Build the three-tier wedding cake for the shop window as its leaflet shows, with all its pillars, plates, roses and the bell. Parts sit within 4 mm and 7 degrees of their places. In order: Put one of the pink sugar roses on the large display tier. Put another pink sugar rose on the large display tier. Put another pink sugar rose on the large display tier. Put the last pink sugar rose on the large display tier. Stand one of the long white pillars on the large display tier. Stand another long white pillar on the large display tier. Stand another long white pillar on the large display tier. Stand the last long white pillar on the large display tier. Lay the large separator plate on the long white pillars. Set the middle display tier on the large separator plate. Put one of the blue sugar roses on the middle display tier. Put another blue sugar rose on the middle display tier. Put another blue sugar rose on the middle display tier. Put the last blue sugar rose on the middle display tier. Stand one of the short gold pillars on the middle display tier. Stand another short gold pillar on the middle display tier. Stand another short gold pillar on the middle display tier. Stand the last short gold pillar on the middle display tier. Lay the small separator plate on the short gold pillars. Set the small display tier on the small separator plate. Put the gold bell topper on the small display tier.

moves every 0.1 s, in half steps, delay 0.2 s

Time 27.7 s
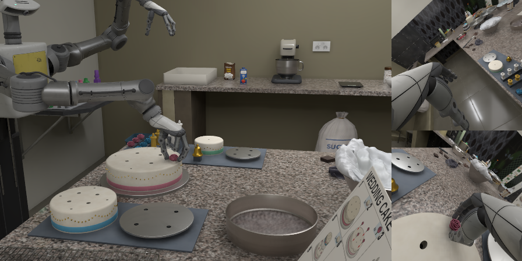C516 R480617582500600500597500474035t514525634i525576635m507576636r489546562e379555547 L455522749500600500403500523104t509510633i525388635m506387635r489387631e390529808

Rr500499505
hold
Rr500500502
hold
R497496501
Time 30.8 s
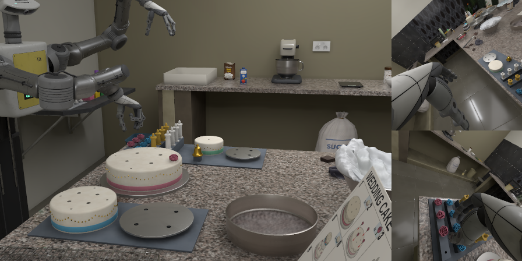C516 R431614664500600499580501560037t514524634i525577635m507578636r489543571e392558564 L455522749500600500403500523104t509510633i525388635m506387635r489387631e390529808

hold
hold
R498516499
R497534501
R496548500
R497550498
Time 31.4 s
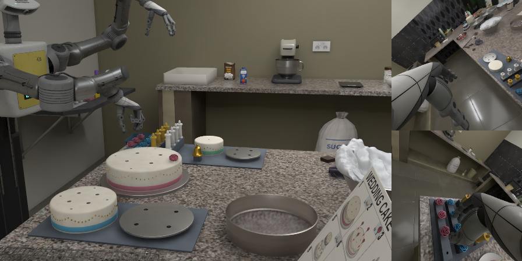C516 R430617664500600499580501560037t514524634i525577635m507578636r489543571e392561564 L455522749500600500403500523104t509510633i525388635m506387635r489387631e390529808

R497544498503500499500e493536500
R497536498e493534500
R497524498
R498516499
hold
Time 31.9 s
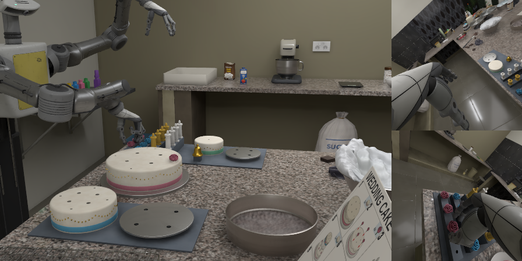C516 R430628664500600500580500560037t514524634i525577635m507578636r489543571e390569564 L455522749500600500403500523104t509510633i525388635m506387635r489387631e391530808

hold
hold
Rt500502501i500498501m500496500
Rt501504501i500496501m500495500
Rt501504500i500495500m500495500
Rt501506500i500493500m500495500
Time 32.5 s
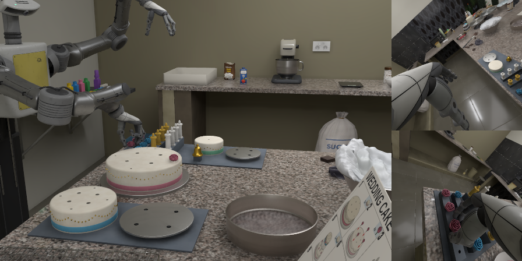C516 R430630664500600500580500560035t514525634i525576636m507576636r489543571e390569564 L455522749500600500403500523104t509510633i525388635m506387635r489387631e391530808

Rt501505500i500493500m500495500
Rt501504500i500494500m500495500
Rt500503499i500497499m500498499
Rt501511497i499495498m500496498r500500498
Rt502518495i499493497m500494497r500500497
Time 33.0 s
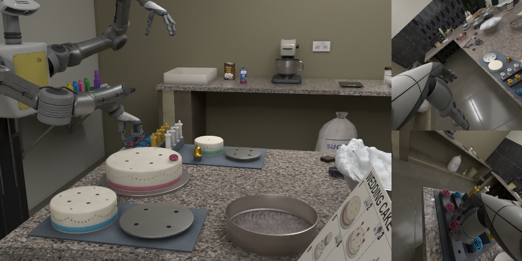C516 R430629664500600500580500560025t515529635i526569636m507570636r489543571e390569564 L455522749500600500403500523104t509510633i525388635m506387635r489387631e391530808

Rt502519494i499492497m500493497r500500497
Rt502518495i499490497m500492497r500500497
Rt501517495r500500497
Rt501517495r500500497
Rt501517495r500501497
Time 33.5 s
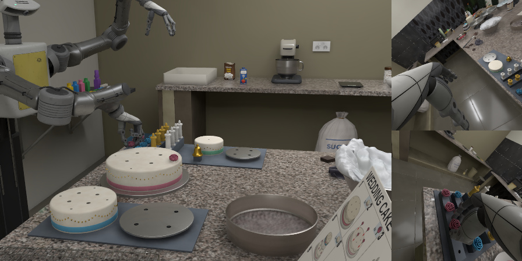C516 R430630664500600500580500560022t515531634i526569635m507570635r489543567e390569564 L455522749500600500403500523104t509510633i525388635m506387635r489387631e391530808

Rt501517495r500501497
R496492500t502517495r500501497
R496482500t502517495r500501497
R498462499t502517495
R498438499t502517495r500501498
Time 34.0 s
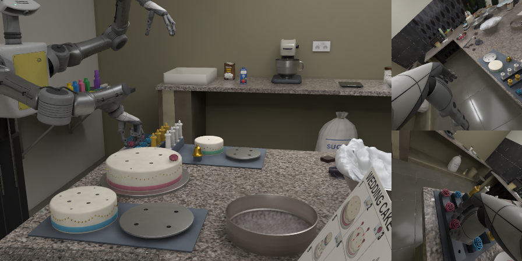C516 R430629664500600500580500560022t515531634i526569635m507570635r489545563e390568564 L455522749500600500403500523104t509510633i525388635m506387635r489387631e391530808

R501422491500502500500t502517495r500502499
R508416479500508500500t502517495
R520426461500516500500t502517495
R533444440499524502500t502517495
R544460424499530502500t502517495i498490497
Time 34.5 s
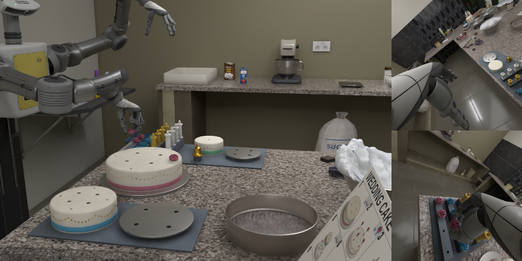C516 R432612662500600501582500557022t515531634i526569635m507570635r489547560e390556561 L455522749500600500403500523104t509510633i525388635m506387635r489387631e391530808

R549468415500536500500t502517495
R550474411498538499500t502517495
R550484411498538499500t502517495
R551490412498538499500t502517495
R551494412498536499500t502517495
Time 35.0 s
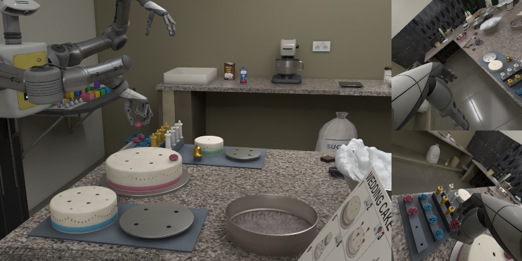C516 R444603642499600500595500530022t515531634i526569635m507570635r489547560e385550553 L455522749500600500403500523104t509510633i525388635m506387635r489387631e391530808

R548496417498534499500t502517495
R541500424498532499500
R533510438498526499500
R523522456498518499500
R514528474500512500500
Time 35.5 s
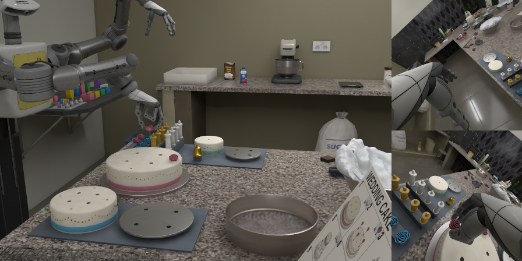C516 R457602621499600500600501499022t515531634i526569635m507570635r489547560e381549549 L455522749500600500403500523104t509510633i525388635m506387635r489387631e390530808

R507524485501508498500
R501516491
R498506496
R497500498498500499500
hold
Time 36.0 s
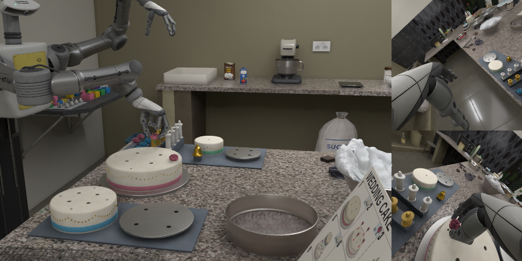C516 R461608616500600500600500491022t515531634i526569635m507570635r489547560e381551549 L455522749500600500403500523104t509510633i525388635m506387635r489387631e390530808

hold
hold
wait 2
R498504499e502514504
R499510497502500501500
R498516496
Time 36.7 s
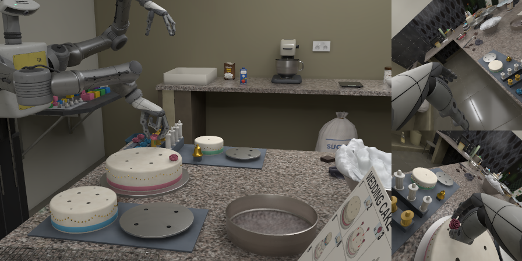C516 R461608615500600499600500491022t515531634i526569635m507570635r489547560e381552549 L455522749500600500403500523104t509510633i525388635m506387635r489387631e390529808

R498516496
R497512498
R498508499
hold
hold
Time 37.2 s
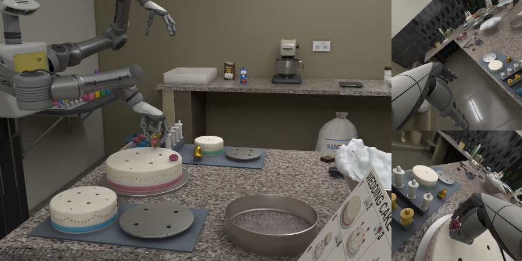C516 R461612615499600500600501491022t515531634i526569635m507570635r489547560e381554549 L455522749500600500403500523104t509510633i525388635m506387635r489387631e390529808

hold
R496486500
R496476500
R496476500
R497486498501502498500
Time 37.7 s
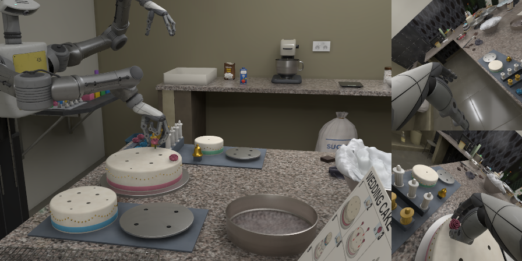C516 R461611615499600500600501491022t515531634i526569635m507570635r489547560e381553549 L455522749500600500403500523104t509510633i525388635m506387635r489387631e390529808

R497494498
hold
hold
hold
hold
hold
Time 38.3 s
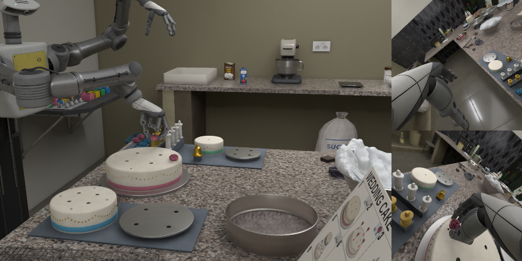C516 R461609615500600501600500490022t515531634i526569635m507570635r489547560e380553549 L455522749500600500403500523104t509510633i525388635m506387635r489387631e390529808

R498502499497500501500
R499508497
R498514499
R497516498
R497512498
R497508498
hold
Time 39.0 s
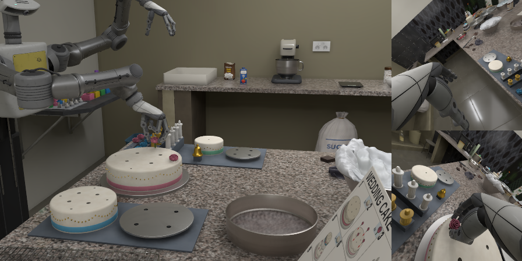C516 R461612615500600499600500490022t515531634i526569635m507570635r489547560e381554549 L455522749500600500403500523104t509510633i525388635m506387635r489387631e390529808

hold
R498498499
hold
R498500499
R497508498
R497516498
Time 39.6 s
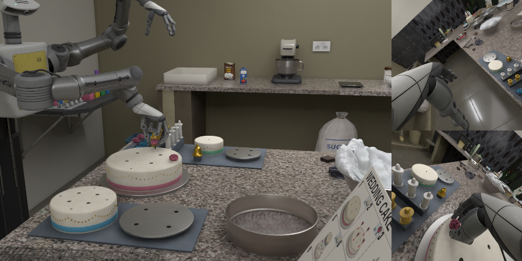C516 R461613615500600499600500490022t515531634i526569635m507570635r489547560e381554549 L455522749500600500403500523104t509510633i525388635m506387635r489387631e390529808

R497518498
R497516501
hold
hold
R497500498
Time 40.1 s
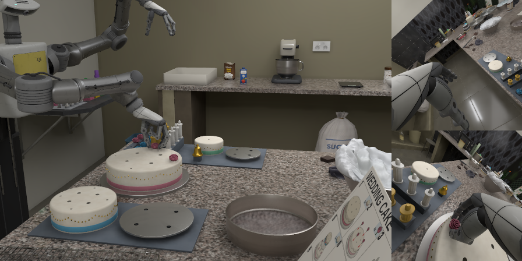C516 R461617615500600499600500490022t515531634i526569635m507570635r489547560e381556549 L455522749500600500403500523104t509510633i525388635m506387635r489387631e390529808

hold
Rt502513497i498492498m500494498
Rt501504499i499497499m500498499
Rt500499500i500501500m500501500
hold
Ri500501500m500501500
Rt500499500i500501500m500501500
Rt500497500i500503500m500503500
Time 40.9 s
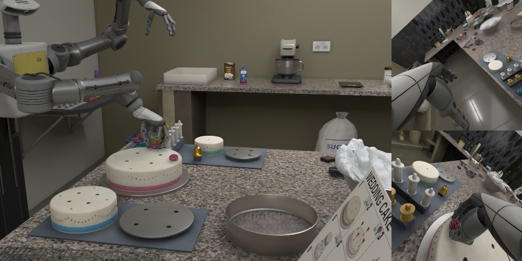C516 R461617615500600499600500490026t515529634i526571635m507572635r489547560e381557549 L455522749500600500403500523104t509510633i525388635m506387635r489387631e390529808

Rt499494500i500508500m500507500r500499503
Rt499493500i500509500m500506500r500497507
Rt499493500i499509500m500503500r500497507
Rr500498507
Rt500499500
Rt500503500r500500503
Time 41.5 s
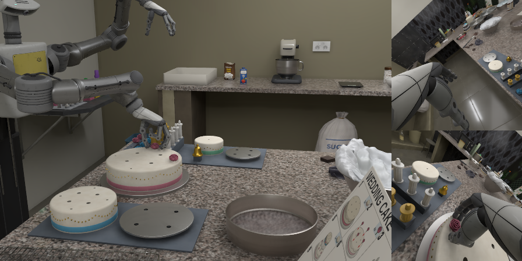C516 R461617615500600499600500490041t514521634i526580635m507578635r489544567e381557549 L455522749500600500403500523104t509510633i525388635m506387635r489387631e390529808

Rm500499500
Rt501509499i500497500m500496499r500500499
R498496499t501511498i500495499m500495498r500500498
R498486499t500507499i500496500m500498499
R498472499500498500500t499497500i501500500m500503500r500500501
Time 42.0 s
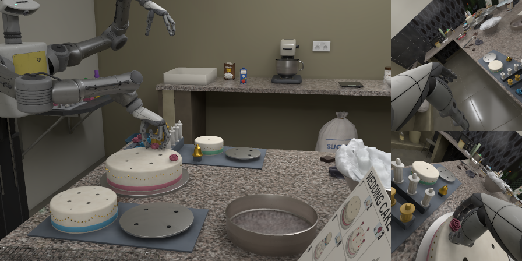C516 R461617615500600499600500490032t515528633i525579635m507574634r489544570e381556549 L455522749500600500403500523104t509510633i525388635m506387635r489387631e390529808

R496446502t498491502i501503501m500506502r500500502
R493428507500496500500t499492501
R487430525500492500500m500503501r500500501
R478450545500486500500
R468476569500476500500
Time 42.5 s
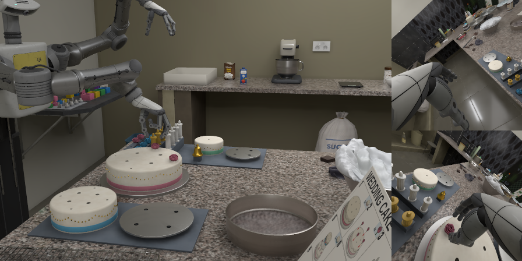C516 R460604617500600499600500494041t514522634i526580636m507579636r489544571e381549549 L455522749500600500403500523104t509510633i525388635m506387635r489387631e390529808

R460494589502468501500
R456504600502466501500
R452506605502464501500
R451506606500464500500
R452508605500464500500
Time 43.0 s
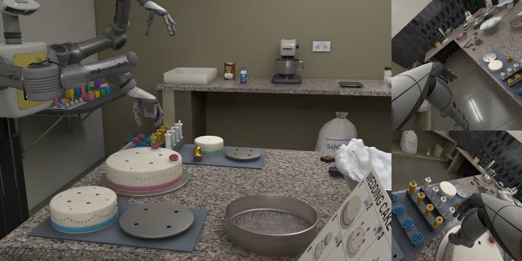C516 R450602640500600499598500521041t514522634i526580636m507580636r489544571e387549556 L455522749500600500403500523104t509510633i525388635m506387635r489387631e390529808

R452512605502464501500e535526553
R453518603503464499500
R457520594503468499500
R463522581502472501500
R471530560502478501500
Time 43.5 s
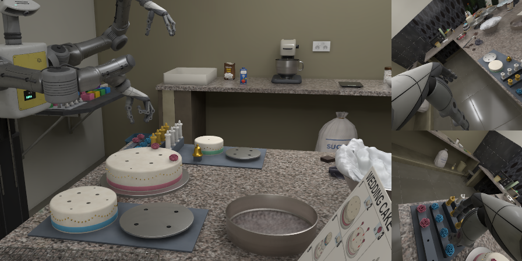C516 R438606667500600499587500550042t514522634i526580636m507580636r489544571e396554570 L455522749500600500403500523104t509510633i525388635m506387635r489387631e391530808

R478538543503486499500
R486534522503492499500
R492522512
R495510504500498500500
hold
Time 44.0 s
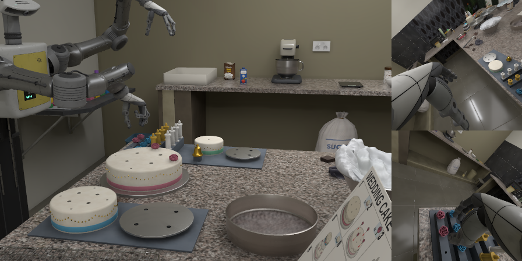C516 R434614678500600500580500560042t514522634i526580636m507580636r489544571e398559576 L455522749500600500403500523104t509510633i525388635m506387635r489387631e391530808

hold
hold
R498516496
R497534498
R497548498
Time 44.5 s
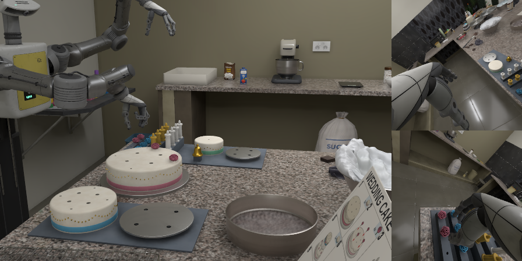C516 R434615678500600500580500561042t514522634i526580636m507580636r489544571e398560576 L455522749500600500403500523104t509510633i525388635m506387635r489387631e391530808

R496548500
R497544498
R496534500
R496524500
R497516498
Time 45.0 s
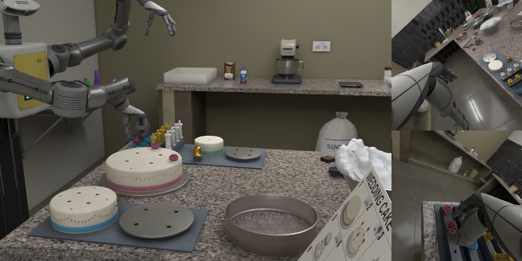C516 R433627678500600500580500560042t514522634i526580636m507580636r489544571e397567577 L455522749500600500403500523104t509510633i525388635m506387635r489387631e391530808

R498508499
R498502499
R498498499500502500500
hold
hold
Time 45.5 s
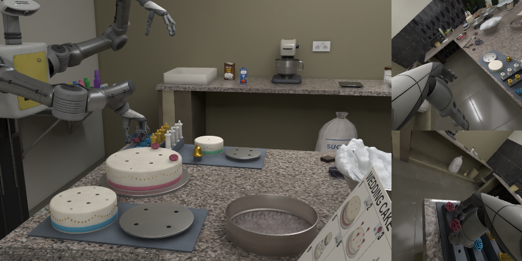C516 R433630678500600500580500560042t514522634i526580636m507580636r489544571e397569577 L455522749500600500403500523104t509510633i525388635m506387635r489387631e391530808

Rt500502500i500498500m500498500
Rt501505500i500494500m500495500
Rm500495500
Rt501504500i500494500m500494500
Rt501504500i500494500m500494500
Ri500494500m500494500
Rt501503500i500494500m500494500
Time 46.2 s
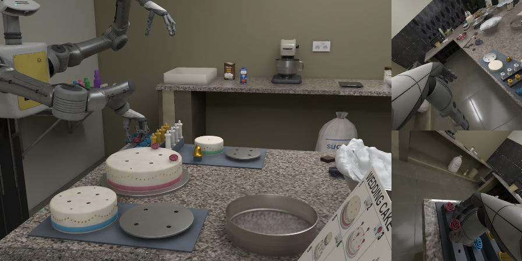C516 R433630678500600500580500560030t515527634i526573636m507573636r489544571e397569577 L455522749500600500403500523104t509510633i525388635m506387635r489387631e391530808

Rt499500500i499499500m500499500
Rt500507498i499497498m500497498r500500499
Rt501514497i499494498m500494497r500500497
Rt502518495i499492497m499492496
Rt501517496r500500497
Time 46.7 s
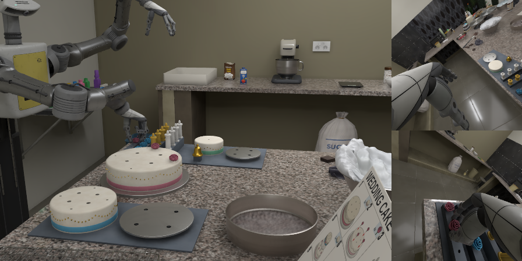C516 R433630678500600500580500560025t515528634i526569635m507570635r489544571e397569577 L455522749500600500403500523104t509510633i525388635m506387635r489387631e391530808

Rt501517496i498491498m499491497r500500497
Rt501516496m500492498r500500497
Rt501516496r500500497
R497496498t501516495r500501497
R497486498t501516495r500501497
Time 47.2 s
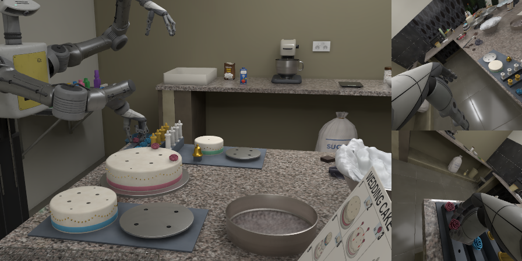C516 R433630678500600500580500560023t515530634i526569636m506569635r489544565e397569577 L455522749500600500403500523104t509510633i525388635m506387635r489387631e391530808

R498472499t501516495r500501497
R498448499t501516496i499490497r500501498e504478498
R496426495t501516496r500501498
R497420482500504500500t500516496r500502499
R502426463500510500500t500517495i498491497
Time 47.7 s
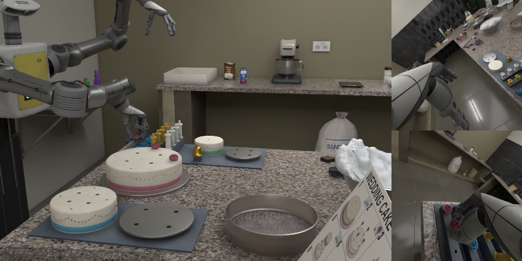C516 R433622678500600500580500560022t515530634i526569636m506569636r489545561e398564576 L455522749500600500403500523104t509510633i525388635m506387635r489387631e391529808

R504448434500518500500t500517495
R507468407500524500500t500517495
R508480391500528500500t500517495
R509484385500530500500t500517495
R510486383500532500500t500517495
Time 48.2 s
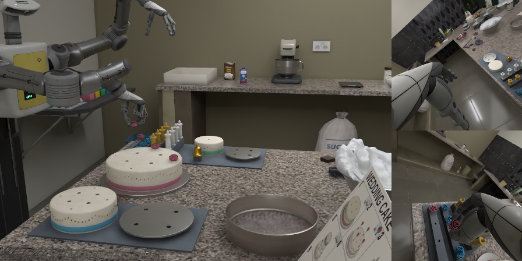C516 R435608662500600500588500548022t515530634i526568635m506569635r489547560e392555562 L455522749500600500403500523104t509510633i525388635m506387635r489387631e391530808

R510484383500532500500t500517495
R510486383499532502500t500517495
R509486382499532502500t500517495
R509488382500532500500t500517495
R509492382498532499500t500517495
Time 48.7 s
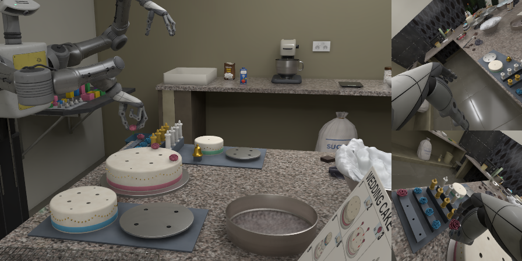C516 R439605632500600501598500521022t515530634i526568635m506569635r489547560e377550545 L455522749500600500403500523104t509510633i525388635m506387635r489387631e390530808

R511494382497532501500t500517495
R511494382497532501500t500517495
R509496382500532500500t500517495
R509496382500532500500t500517495
R510494383498530499500t499517495
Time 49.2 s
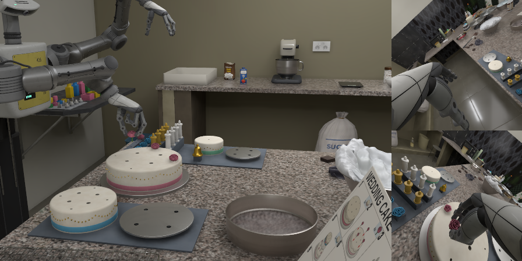C516 R442603602500600500600500492022t515530634i526568635m506569635r489547560e361546533 L455522749500600500403500523104t509510633i525388635m506387635r489387631e390530808

R510496388498530499500t499517495
R509498397498528499500t499517495
R506500409498526499500t499517495
R505514429500520500500t499517495
R502526452500514500500t499517495
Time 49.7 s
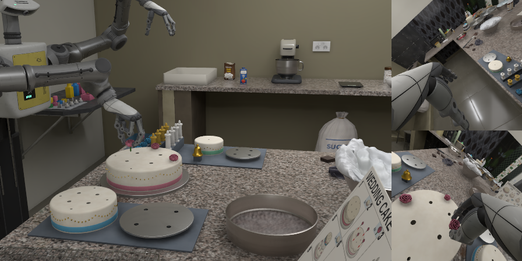C516 R446602573500600500594500466022t515530634i526568635m506569635r489547560e351544528 L455522748500600500403500523104t509510633i525388635m506387635r489387631e390530808

R501528472498508499500t499517495
R500520486498504499500t499517495
R499508494t499517495
R498500499t499517495
Rt499517495
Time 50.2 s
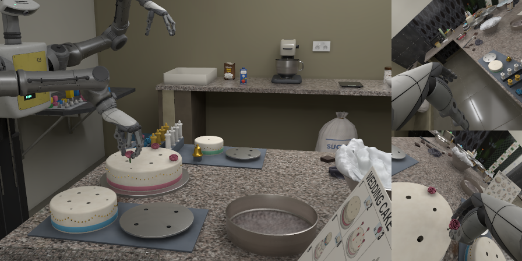C516 R447608563500600500591500458022t515530634i526568635m506569635r489547560e349546527 L455522748500600500403500523104t509510633i525388635m506387635r489387631e391530808

Rt499517495
Rt499517495
Rt499517495m500493497
R498498503t498517495
Rt498517495
Rt498517495
Rt498517495
Rt498517495
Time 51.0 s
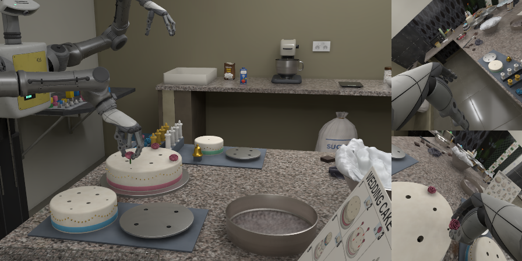C516 R447608564500600500591500458022t515530634i526568635m507569635r489547560e350546527 L455522748500600500403500523104t509510633i525388635m506387635r489387631e391530808

Rt498517495
Rt498517495
Rt498517495
Rt498517495
Rt498517495
Rt498517495
Rt498517495
Rt498517495
R498502499t498517495
R501508498t498517495
R502514497t498517495
R499514497t497517495
R497514498t497517495
R497510501t497517495
R497506501t497517495
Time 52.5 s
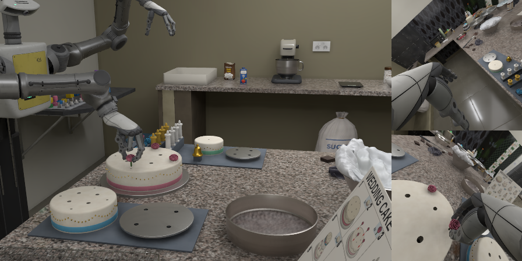C516 R447611563500600500591500458022t515530634i526568635m507569635r489547560e350547527 L455522748500600500403500523104t509510633i525388635m506387635r489387631e391530808

Rt497517495
Rt497517495
Rt497517495
Rt497517495
R497504501t497517495
R497514501t497517495
R497520501t497517495
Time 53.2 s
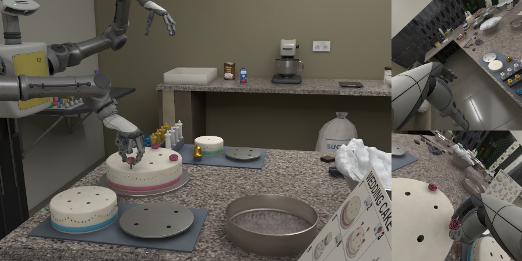C516 R447612563500600500591500458022t515530634i526568635m507569635r489547560e350548527 L455522748500600500403500523104t509510633i525388635m506387635r489387631e391530808

R498520499t497516495
R498512499t497516495
R497504501t497517495
Rt497517495
Rt497517495
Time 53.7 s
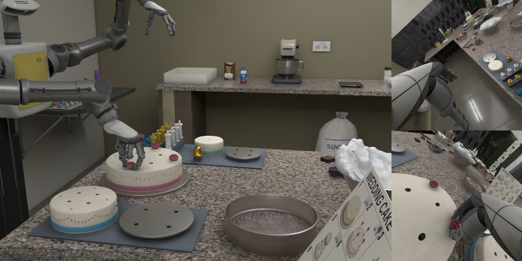C516 R447617563500600500591500458023t515530634i526568635m507569635r489547560e350550527 L455522748500600500403500523104t509510633i525388635m506387635r489387631e391530808

Rt496517495
R499500502t498508498i499496499m500497499
Rt500500501i500499500m500499500
Rt500499500i500501500m500501500
Ri500501500
R497500501t500500499i500501500m500501500
Rt500499500i500501500m500501500
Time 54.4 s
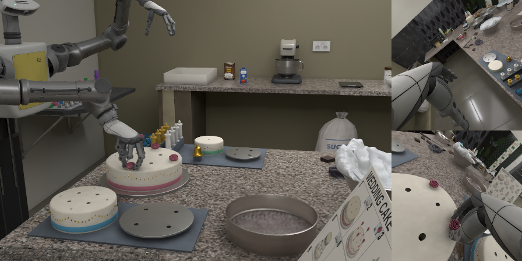C516 R447617563500600500591500458025t515528634i526569636m506570635r489547560e351550527 L455522748500600500403500523104t509510633i525388635m506387635r489387631e391530808

Rt499495500i500506500m500505500
Rt499494500i500510500m500509500r500498505
Rt499495500i500510500
Ri499508499m500504500r500499506
Rr500499506
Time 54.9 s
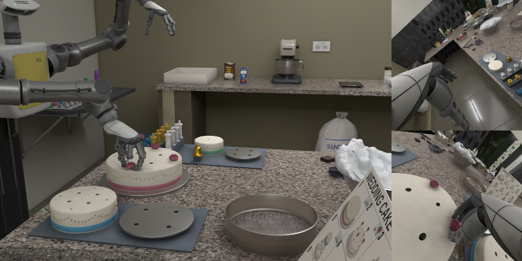C516 R447617563500600500591500458037t514523634i526577636m506576635r489546563e350550527 L455522748500600500403500523104t509510633i525388635m506387635r489387631e391530808

Ri500499500r500499505
Rt500502500m500499500r500499504
Ri500497501r500499502
Rt500503500i500501500m500498500
Rt501509499i500497500m500495499r500500498
